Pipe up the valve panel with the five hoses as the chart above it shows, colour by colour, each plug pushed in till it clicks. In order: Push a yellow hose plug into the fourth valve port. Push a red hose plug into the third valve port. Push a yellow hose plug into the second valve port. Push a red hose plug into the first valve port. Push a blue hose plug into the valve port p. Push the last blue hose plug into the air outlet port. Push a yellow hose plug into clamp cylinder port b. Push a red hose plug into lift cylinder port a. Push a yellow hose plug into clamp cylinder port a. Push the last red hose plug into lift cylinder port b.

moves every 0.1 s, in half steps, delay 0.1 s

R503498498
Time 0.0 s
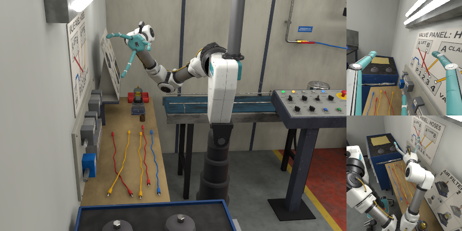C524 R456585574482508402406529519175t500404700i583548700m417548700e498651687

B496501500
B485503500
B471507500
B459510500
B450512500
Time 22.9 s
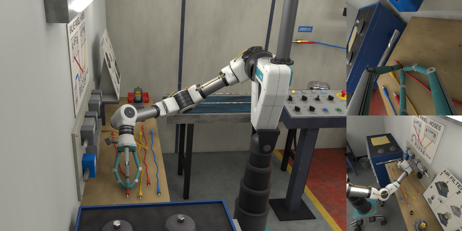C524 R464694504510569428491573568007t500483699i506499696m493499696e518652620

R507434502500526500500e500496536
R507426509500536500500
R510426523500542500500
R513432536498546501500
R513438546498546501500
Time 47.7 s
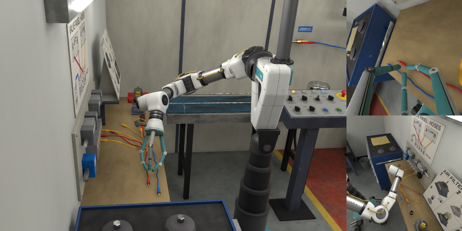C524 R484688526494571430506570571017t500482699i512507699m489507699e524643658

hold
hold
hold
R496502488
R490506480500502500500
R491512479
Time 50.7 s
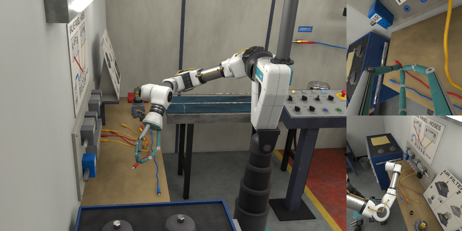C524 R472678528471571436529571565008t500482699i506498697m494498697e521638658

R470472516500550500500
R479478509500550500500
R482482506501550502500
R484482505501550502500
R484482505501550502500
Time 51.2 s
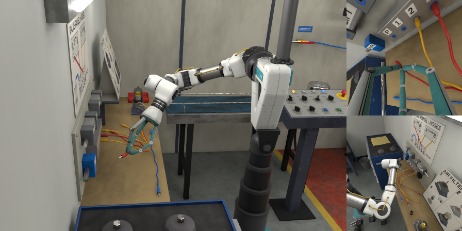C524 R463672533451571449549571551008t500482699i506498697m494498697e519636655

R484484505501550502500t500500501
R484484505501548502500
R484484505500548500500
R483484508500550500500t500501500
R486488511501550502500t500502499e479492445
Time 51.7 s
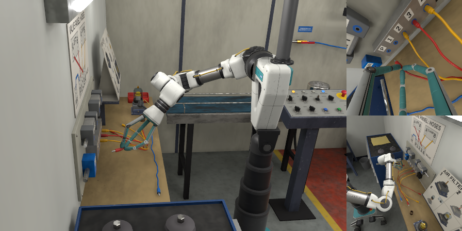C524 R459669535436571469563571531008t500482700i506498697m494498697e515637644

R484494512501546504500e478480453
R472500507501536504500t500502499e476466463
R462504500501526504500t500501499e478460472
R466506496t500500499e484468482
Rt500499500
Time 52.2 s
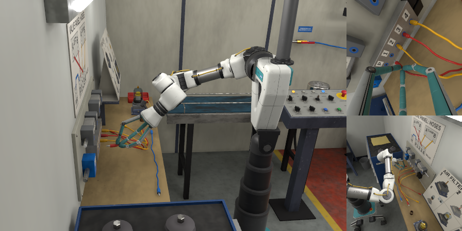C524 R453669539429569489568572511007t500483699i506498697m494498697e510633635

R496498498500502500500t500498501
R502498499t500498502
Rt500500501
Rt500501500
hold
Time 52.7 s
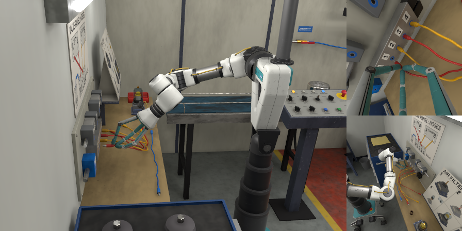C524 R450669539428569491569572509008t500481700i506497697m494498697e509631634

hold
hold
hold
hold
R495498494500508500500e494492487
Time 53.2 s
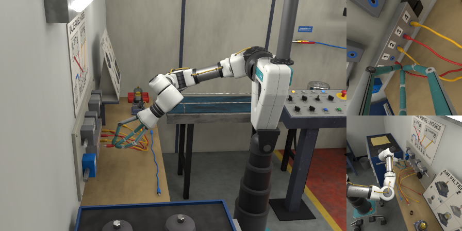C524 R450669539428569491569572509008t500482700i506497697m494498697e509631634

R487496487500514497500e489482473
R482496486e486474473
R481494489e489474486
R483496495e493482495
R483494498e496488498
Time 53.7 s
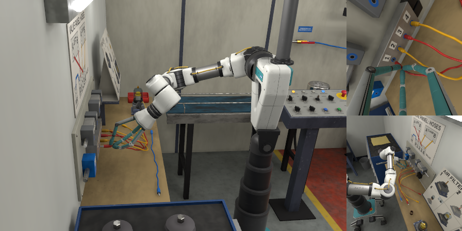C524 R447669537429570495570571505008t500482700i506497697m494498697e507628630

R483494495
R483494495
R481494495
R478496497
hold
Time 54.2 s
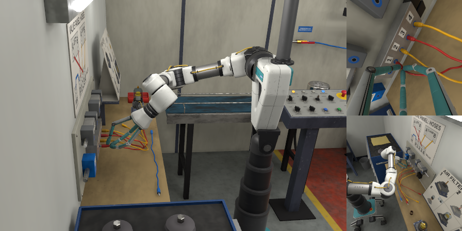C524 R445668537429571495570571505007t500482700i506499697m494499697e506626629

hold
hold
hold
R490496497
R486494498
R483494498
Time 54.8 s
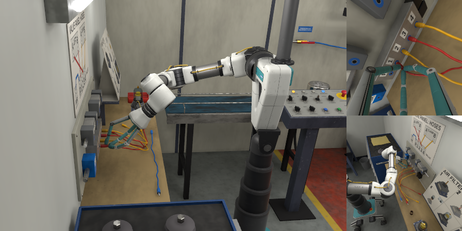C524 R443668537429571495570571505007t500482700i506501698m495501697e506626629

R479494499
R478494497
R475492497
R472492497
R470494498
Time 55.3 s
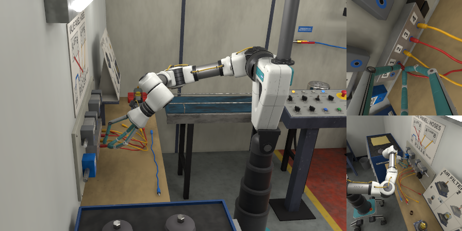C524 R442668537430571495571570505009t500482700i506505698m495505697e506625628

R470494498m516490493
R472494497
R469494496i482488492m516488493
R465496497i481487492
R465498497
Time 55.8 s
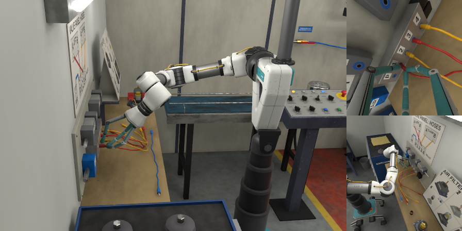C524 R440667536430571495571570505013t500482700i507509698m496509698e506624627

R498502497500500500500
hold
hold
Ri480488492
hold
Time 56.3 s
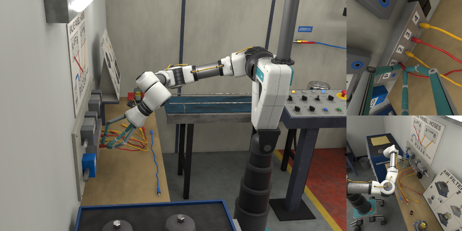C524 R440667536431572495572569506010t500482700i507506698m496506698e506624627

hold
R496498498m516489493
R504500499
hold
hold
hold
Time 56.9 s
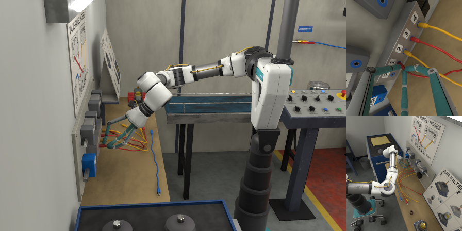C524 R441668536431572495572569505008t500482700i507504698m496503697e506625628

hold
R496498498i502502501m496502501
Ri504503502m494503502
Rm494503502
Ri502501501m496502501
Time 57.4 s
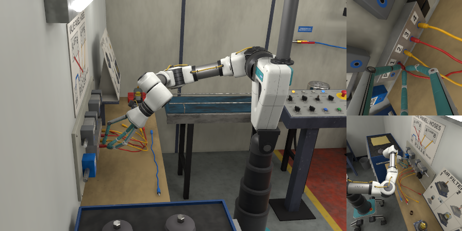C524 R441668537430572495572570505013t500482700i510506699m492505699e506625628

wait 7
R503498498
hold
hold
R517478499500496500500
R533460500500492500500
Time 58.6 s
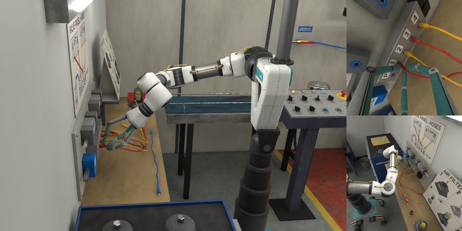C524 R441668537430572495571570505016t500482700i511507700m489506699e506625628

R550454496500480500500
R561464490500466500500
R567482485500458500500
R568494480500454500500
R569504474500452500500
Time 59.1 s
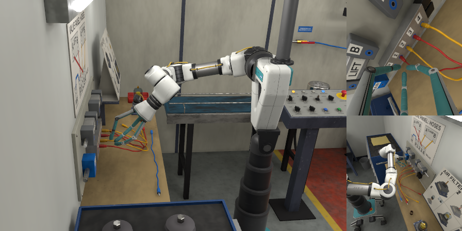C524 R450661535432571484569570517016t500482700i511507700m489506699e507623635

R566510471500452500500
R565514469500450500500
R565514469500452500500
R565516469500452500500
R565518469500452500500
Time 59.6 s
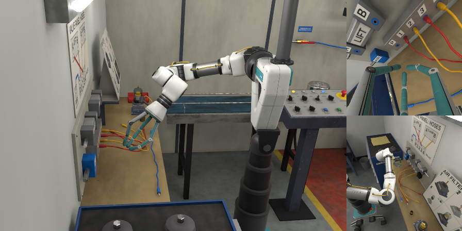C524 R464664528441571462560570539016t500482700i511507700m489506699e509625643

R563520470499450498500e516508536
R562522472497450500500e516506536
R560524473497452500500
R559530474498452501500
R557536475500452500500
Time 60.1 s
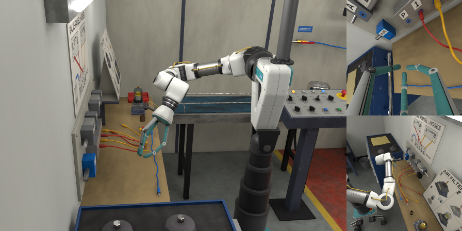C524 R478668521457571444543570557016t500482700i511507700m489506699e512627650

R555540479500452500500
R552546482499452498500
R548550483497452500500
R538556480497450500500
R527560479498454501500
